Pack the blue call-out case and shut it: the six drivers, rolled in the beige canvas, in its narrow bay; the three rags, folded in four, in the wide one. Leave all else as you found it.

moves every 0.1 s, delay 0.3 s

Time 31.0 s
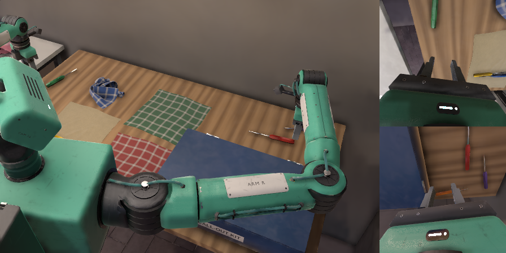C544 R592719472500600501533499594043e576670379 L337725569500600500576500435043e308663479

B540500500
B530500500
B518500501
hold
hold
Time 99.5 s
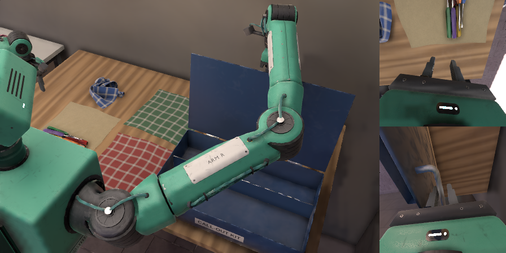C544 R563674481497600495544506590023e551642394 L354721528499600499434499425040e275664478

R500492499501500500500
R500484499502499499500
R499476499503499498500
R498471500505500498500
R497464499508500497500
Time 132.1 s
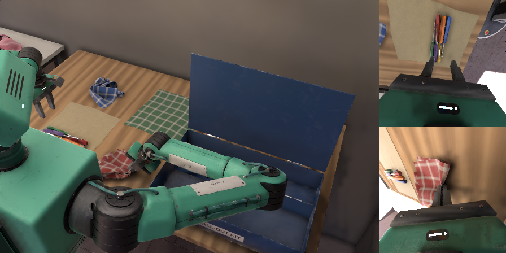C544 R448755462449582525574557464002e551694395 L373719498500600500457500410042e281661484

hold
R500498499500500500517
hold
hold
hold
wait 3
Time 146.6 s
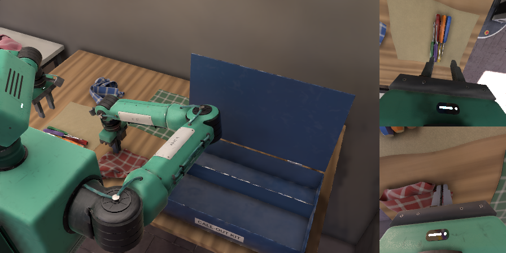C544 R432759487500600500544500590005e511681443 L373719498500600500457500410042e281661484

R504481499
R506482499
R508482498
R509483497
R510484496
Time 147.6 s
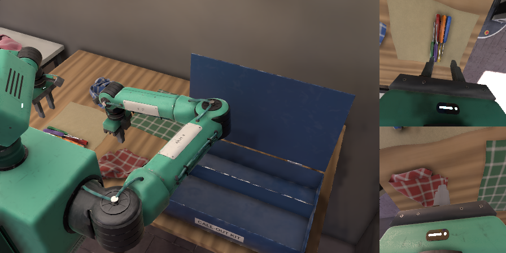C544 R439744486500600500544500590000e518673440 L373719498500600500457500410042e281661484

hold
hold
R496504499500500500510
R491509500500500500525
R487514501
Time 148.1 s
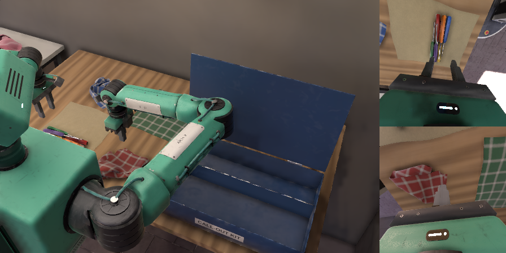C544 R440742486500600500544500590000e519672439 L373719498500600500457500410042e281661484

R486518501501500500507
R488521500
R492521500500499500500
R496519499
R499514499
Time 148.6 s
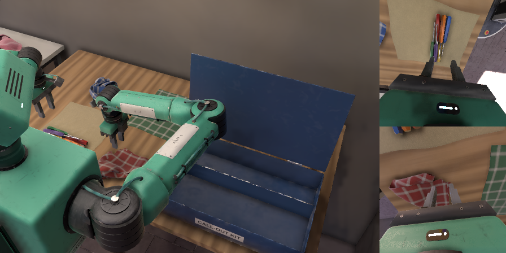C544 R434750486500600500544500590032e515675442 L373719498500600500457500410042e281661484

R500508499
hold
hold
hold
hold
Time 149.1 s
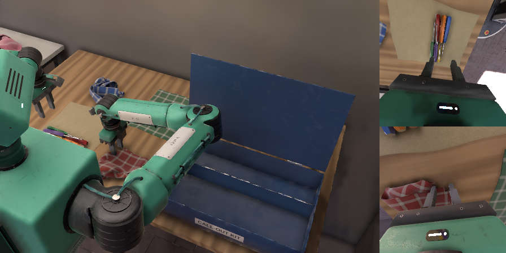C544 R432758487500600500543500590032e512681443 L373719498500600500457500410042e281661484

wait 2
R501499499
R501500499
R500501498
R500501498
hold
R501500499
R501500499500500500468
hold
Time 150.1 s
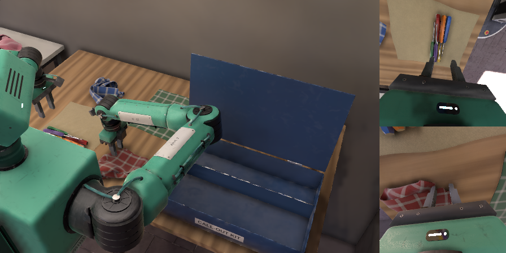C544 R432759487500600500543500590032e512681443 L373719498500600500457500410042e281661484

R500500499
hold
hold
hold
hold
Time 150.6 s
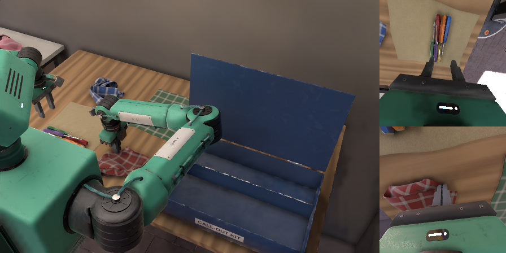C544 R432759487500600500543500590002e512682443 L373719498500600500457500410042e281661484

R500500499
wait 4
R500500502
R499500505
R497500508
R497500511
R497499512
R497499512
R497496509
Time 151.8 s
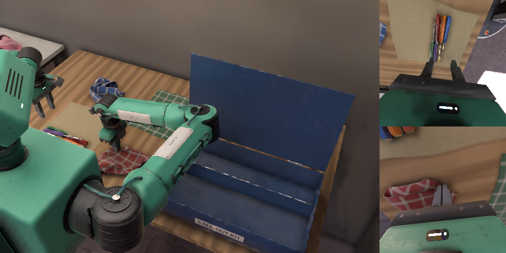C544 R432759489500600499543500590002e510682444 L373719498500600500457500410042e281661484

R499492506
R501488504
R501486502
R501487501
R501491500
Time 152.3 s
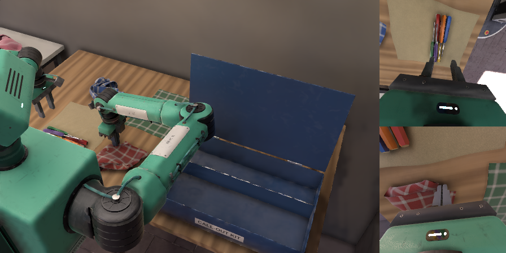C544 R430757495500600500543500590002e507681446 L373719498500600500457500410042e281661484

R501495499
hold
hold
R503495498501499500500 L502499499
R506491497501496500500 L505499500
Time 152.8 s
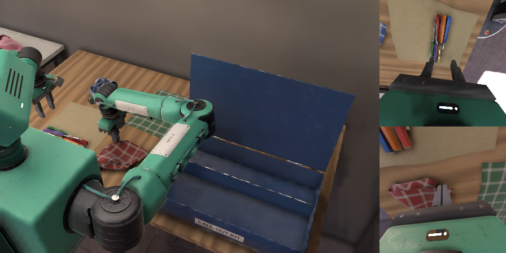C544 R431753496500600500543500590002e507679446 L373719498500600500457500410042e281661484

R509486496500494500500 L507499500
R511483495500492500500 L509500500
R514480495500490500500 L511501500
R517477494500489500500 L513501501
R517475493500488500500 L514501501
R517477493500488500500 L513501501
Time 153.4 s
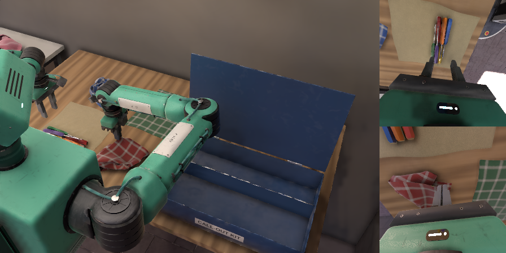C544 R434748495500600501535499594002e511676444 L375719498500600500457500410042e283661486

R517480494500488500500 L513501501
R516484493499488500500 L513501502
R515489493500488500500 L513501502e515497510
R515493493500488500500 L513501501e514496509
R515496493500488500500 L513501501
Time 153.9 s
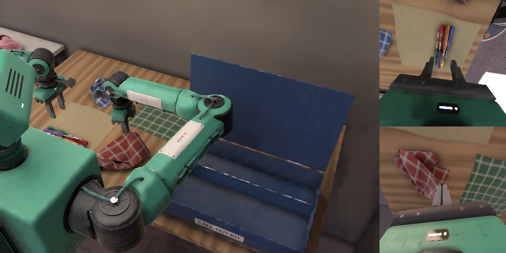C544 R443737492500600501513499599002e519669439 L382721499500600500457500410042e290660491

R514497493500488500500 L513501501
R514497493500488499500 L513501501
R514498493500488499500 L513502501
R514499493500488500500 L513502501
R515499493500488500500 L513501501
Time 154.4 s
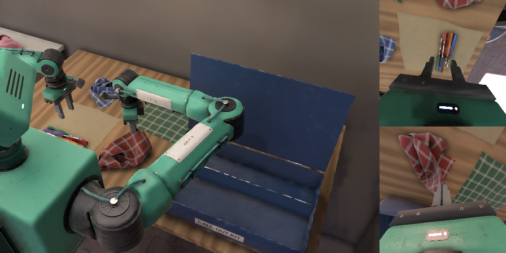C544 R451734488499600501491499600002e526667434 L389722501500600500457500410042e297659496

R515498493500488500500 L513501501
R514498493500488500500 L513501501
R513498493500488500500 L513501501
R514498493499488500500 L513501502
R514498493499488500500 L513501501
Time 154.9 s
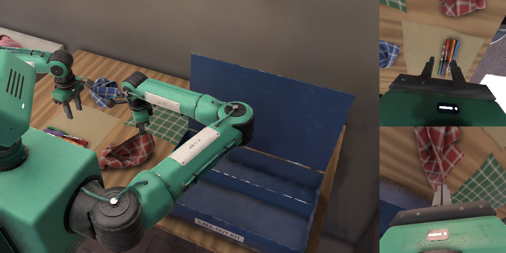C544 R459733485500600501468499595002e532667428 L396724502500600500457500410042e304659500

R515498493500488500500 L513501501
R514498493500488500500 L513501501
R514498493500488499500 L513501501
R514498493500488499500 L512502502
R514498493500488500500 L512502502501500500497
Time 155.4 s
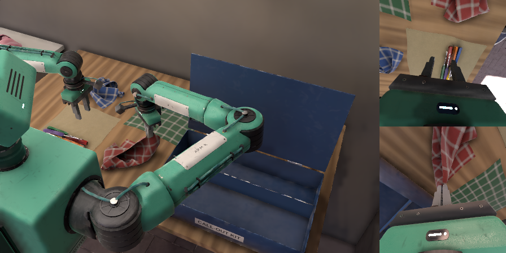C544 R466733482499600500447500585002e537667422 L403726503500600500457500410042e311659503

R514498493500488500500 L513501501501500500497
R514498493500488500500e509498489 L513501501e514498505
R512498494500489500500 L511501501500500500500e513498504
R510497495500491500500 L509500501e511503504
R507498496500494500500 L506500501e509504503
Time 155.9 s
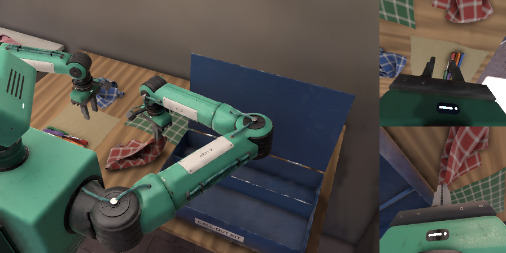C544 R474733478500600500429500571002e542667416 L410727504500600501457501410039e318660506

R505498497500496500500 L504500500
R502499498500497500500 L502499499
hold
R500498499 L500498499
hold
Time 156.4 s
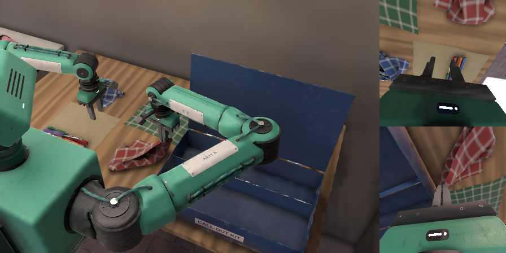C544 R479733476499600500419500559002e545666412 L415729505500600500457500410039e323659507

L501499499
L506501498500500499500
L511504497499500498500
L518507496499500498500
L524510495498500497500
L529512494498500496500
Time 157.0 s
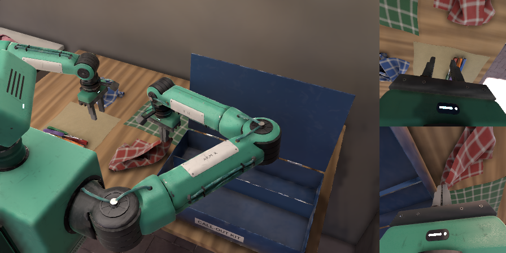C544 R479733476499600500419499558002e545666412 L416729505500600500457501410039e324660507

L532512494498500495500
L533513493498500495500e527510505
L533513493498500495500
L532513494498500495500
L531515494498500495500
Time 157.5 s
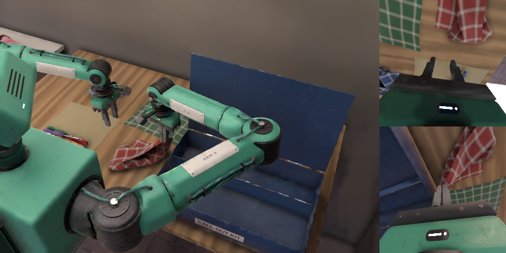C544 R479733476499600500419499558002e545666412 L430735502506600497457500410039e334665510

L526519494499500496500
L519523494499500497500
L512525496
L507524497e513515499
L504520497e510512499
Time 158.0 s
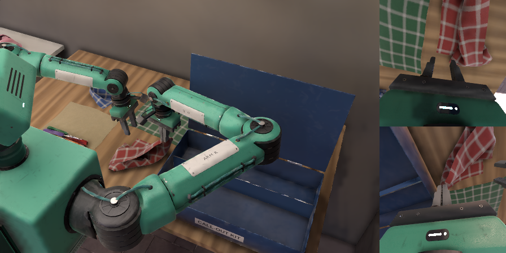C544 R479733476499600500419499558002e545666412 L447745499514599493457500410039e348672511

L503514497e507510499
L501506499
hold
hold
L499499499
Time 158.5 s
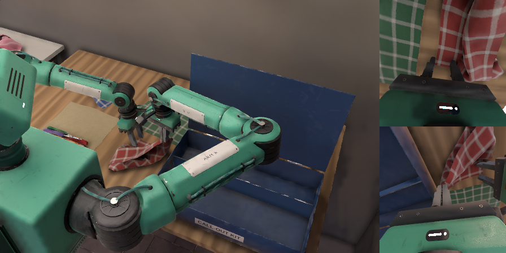C544 R479733476499600500419499558002e545666412 L451757497515598492457499410039e353678511

hold
hold
L499498499
L498498500
hold
hold
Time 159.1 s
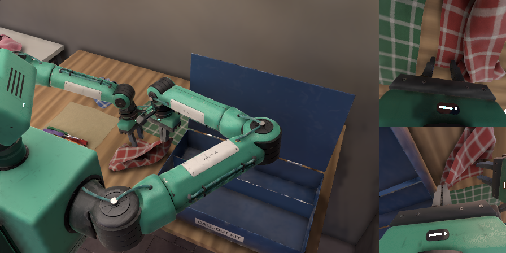C544 R479733476499600500419499558002e545666412 L451758497516598492457500410039e353679511

hold
L500499499
L500500499
hold
L499500499
L499501499
L500501499
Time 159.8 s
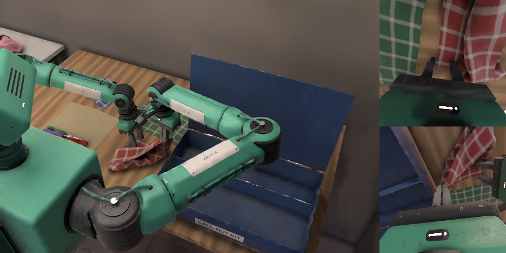C544 R479733476499600500419499558002e545666412 L451758498516598492457500410039e353679511

L500501499500500500497
hold
L499500499501500500490
L499500499501500500490
L500501500500500500490
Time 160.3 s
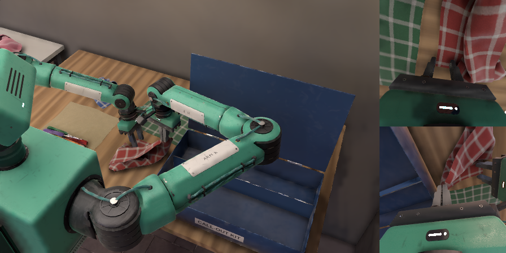C544 R479733476499600500419499558002e545666412 L451758497516598492457499410036e353679511

L500501500500499500490
L499500500500500500492
L499500499500500500492
L499500499500500500495
hold
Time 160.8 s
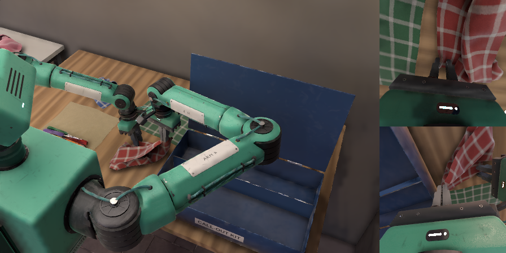C544 R479733476499600500419499558002e545666412 L451758497515598492457500410009e353679511

L499501499
hold
hold
L499500499500500500490
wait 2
R499495499 L497496499501500501500
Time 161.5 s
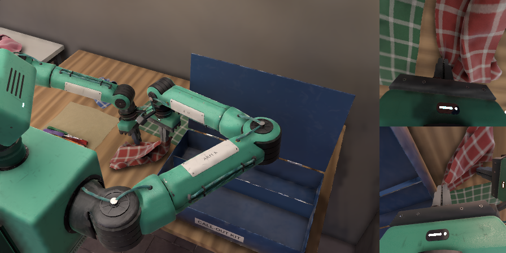C544 R479733476499600500419499558002e545666412 L451758497515598492457499410003e353679511

R499491499 L494491499
R498488499 L492484500501500502500
R498485498 L489480500502500503500
R498482497 L487475500502500504500
R497480495 L485472500502500505500
R496480493 L484470500502500505500
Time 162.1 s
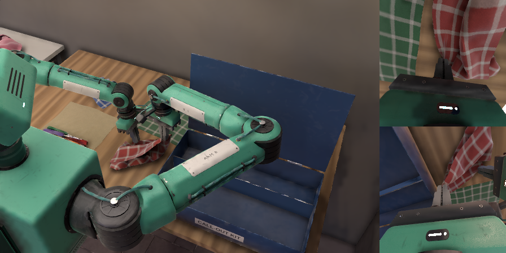C544 R479730476499600500419499558002e545664412 L449755498514599493457500410003e351677511

R495480492 L484470500503500505500
R495482490 L485471499502500505500e496480499
R495483488e501493497 L485471497502500504500
R494482486 L484471494501500503500
R493481486 L484471492501500502500
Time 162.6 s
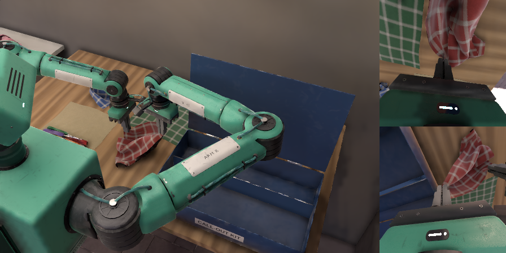C544 R477720474499600500419499558002e546660411 L441741498506600498457501410003e347668511

R493485485 L484475490
R494484486 L484474489500500501500
R494483486 L484474487
R493483486 L484474486
R493484485500499500500 L484474486
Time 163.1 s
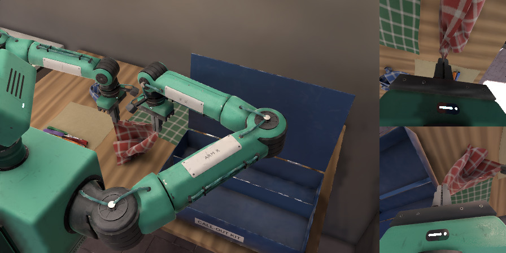C544 R474712467499600500419499558002e546655408 L433726496501600501457501410003e341657510

R493484485 L485474487
R493483485500498500500 L485474486
R493484485 L485475484
R493484485500498500500 L487475483
R493484485500498500500e499490497 L488475482
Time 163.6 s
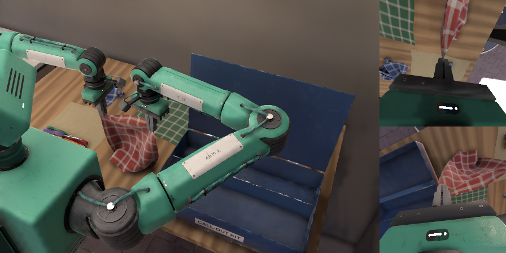C544 R471703460499600500418499558002e547651406 L424713489500600501457501410003e333651508

R494485485500498499500 L489476480
R494484485500498500500 L490477479
R493484485499498500500 L490476479e496486495
R494485485499498500500 L490477479e497485494
R494486486 L491479481
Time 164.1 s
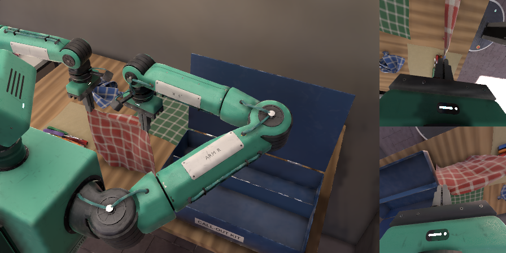C544 R467695452500600500416499555002e546645405 L417700480500600501457501410003e328645506

R495488489500499500500 L492483484
R496491492 L495486489
R497493494500499500500 L496490492
R498496496 L498495495
hold
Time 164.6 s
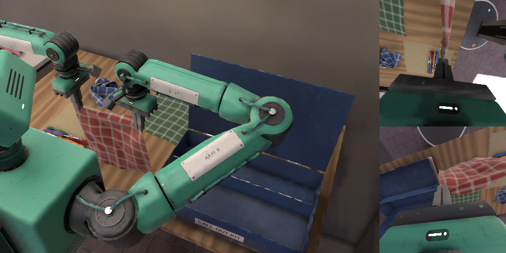C544 R464688445499600500415500552002e546641403 L412689470500600501457501410003e325637503

L499498499
hold
R500498499
hold
hold
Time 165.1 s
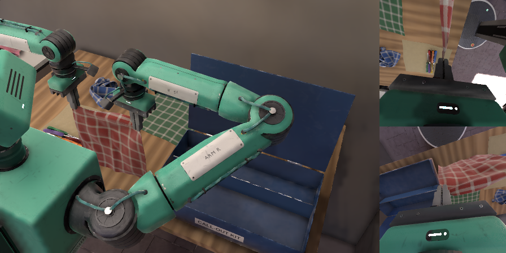C544 R463686444499600500414499551002e546640403 L411687468500600500457500410003e325636502

R498500496 L498500495
R496501492500499500500 L496501492
R494502487500497499500 L494501488
R492502484500497499500 L492502484
R490503481500497500500 L490504480
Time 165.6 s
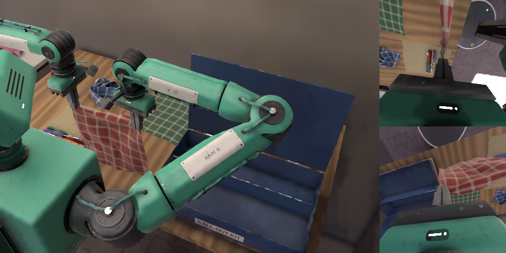C544 R463687443499600500414499551002e546640403 L411687468500600500457500410003e325636502

R489505478500496500500e499498501 L488505478
R489507478500496500500 L488507478499501500500
R490508479500497500500 L489509479
R492511484500498500500 L492512485e500503501
R495514491 L496515492e502505502
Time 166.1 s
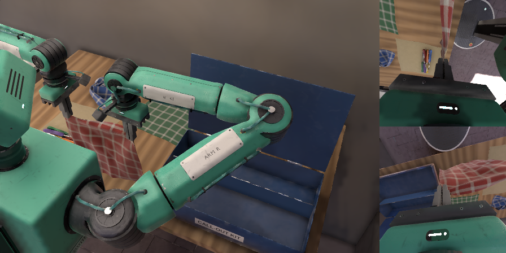C544 R458689435500600500411500546002e545639404 L406689459500600501457501410003e324636502

R500515501 L501515503
R505514510 L505513513
R508512516 L508512518
R509511518 L509512519
R509511518 L509513519
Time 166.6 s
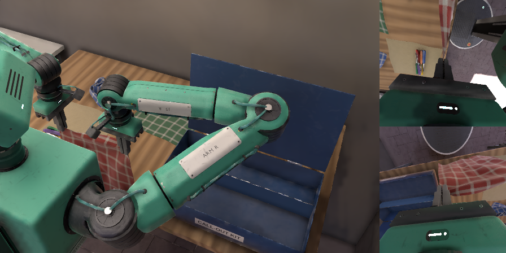C544 R455696429500600500410500543002e544641406 L403697454500600500456500410003e324638503

R508513518500500499500e502511502 L508513518500500500500
R508514518e501509502 L507514517499500501500
R507515517500500498500 L507516517
R508516516500500498500 L508516516499500501500
R508516516500500498500 L508516516498500501500
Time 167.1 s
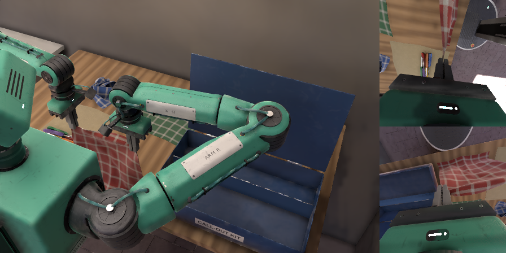C544 R460704439500600499410501543002e546648407 L408704464500600499456499410003e324645505

R508516515500500498500 L508516516e504510503
R507515516500500498500 L507516516499500500500
R507516516 L507516516498500501500
R507516516499500498500 L507516516
R508516516 L507516516499500501500
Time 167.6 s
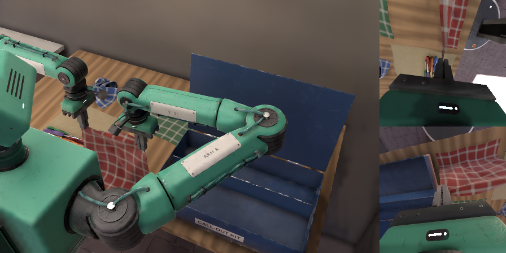C544 R464713448504600499410504543002e546654409 L413714474498600496456495410003e326651507

R507516516500500498500 L507516516498500501500
R507515516500500498500 L507516516
R507516515499500498500 L507517516498500500500
R508516516499500498500 L507517515497500501500
R507516516500500498500 L507517515497500502500
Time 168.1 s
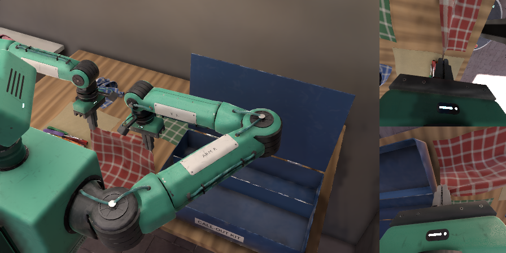C544 R469723457506600497410507543002e545659412 L417724483496600492456491410003e329657508

R507517515500500497500 L507516515497500501500e510508502
R507517514499500497500e493506510 L507517515497500501500e510509502
R507516515499500497500 L507516515497499502500
R507516516499500497500 L506517515497499502500
R507518515499500497500 L506518514497500501500
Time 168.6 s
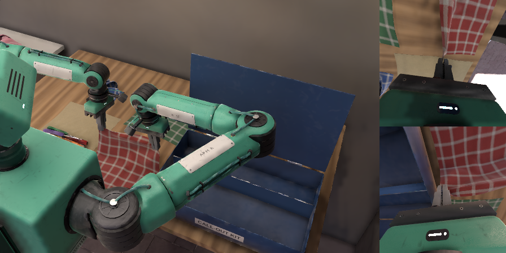C544 R473733466510599495410512543002e542664416 L421734492494599486457485411003e333663510

R507517515499500497500 L507517515497500501500
R507516515499500497500 L507517515497500502500
R507516515499500497500 L507516515497500502500
R508516515499500497500 L507516515496500502500
R508515516500500497500 L507515515495500502500
